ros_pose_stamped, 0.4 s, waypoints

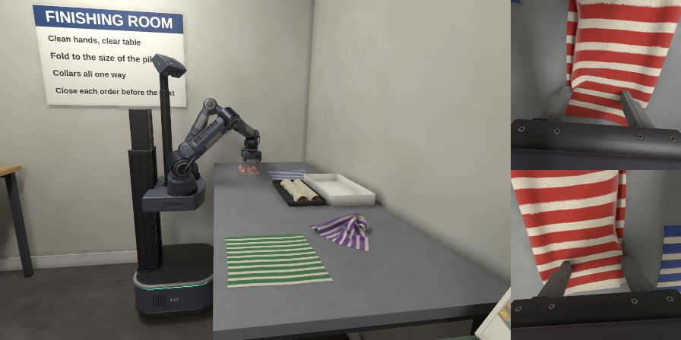R 471 71 15, 2 0 -100, 100 0 2, 72. L 472 221 15, 2 0 -100, -100 0 -2, 72. Base. Camera 235 -1595 401, 15 96 -22, 99 -15 1
right_pose: {position: {x: 0.4714, y: 0.0714, z: 0.0147}, orientation: {x: 0.708, y: 0.706, z: 0.005, w: 0.007}}
right_gripper: {position: 0.0720}
left_pose: {position: {x: 0.4717, y: 0.2210, z: 0.0149}, orientation: {x: -0.708, y: 0.706, z: -0.008, w: 0.005}}
left_gripper: {position: 0.0722}
base: {forward: 0.0000, left: 0.0000, turn_left: 0.000}

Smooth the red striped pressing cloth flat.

right_pose: {position: {x: 0.4750, y: 0.0712, z: 0.0139}, orientation: {x: 0.708, y: 0.706, z: 0.005, w: 0.007}}
left_pose: {position: {x: 0.4743, y: 0.2206, z: 0.0141}, orientation: {x: -0.708, y: 0.706, z: -0.008, w: 0.005}}
left_gripper: {position: 0.0723}
base: {forward: 0.0002, left: 0.0006, turn_left: 0.000}
